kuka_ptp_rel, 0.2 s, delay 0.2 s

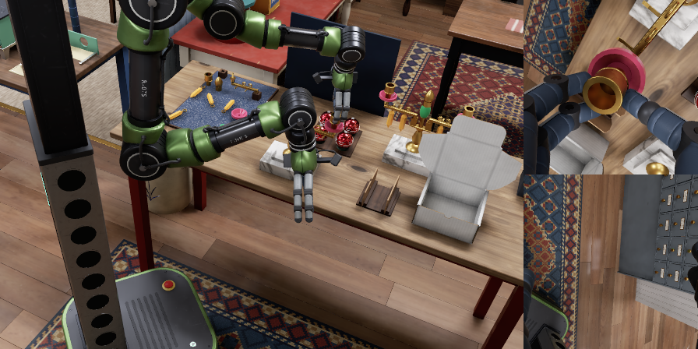R joints 21 -13 128 0 -103 100, 344 -414 308, -17 -61 -77, -51 -62 60, 126, tips 0 -75 146, 12 74 147, -12 74 147. L joints -25 44 41 -23 -87 -86, 650 -46 246, -12 -26 -96, 36 89 -29, 17, tips 0 16 143, 12 -23 147, -12 -13 144. Torso joints 822. Base. Camera -175 -1187 1221, 34 67 -66, 91 -42 5

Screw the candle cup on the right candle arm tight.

L: PTP_REL {A1 -0.01, A2 0.05, A3 -0.10, A4 -0.01, A5 0.03, A6 0.03}
L: GRIP(21.0)
L: SET_thumb({thumb_x 0.0, thumb_y 18.6, thumb_z 6.4})
L: SET_index({index_x 0.0, index_y -27.8, index_z 10.3})
L: SET_middle({middle_x 0.0, middle_y -10.0, middle_z 2.9})
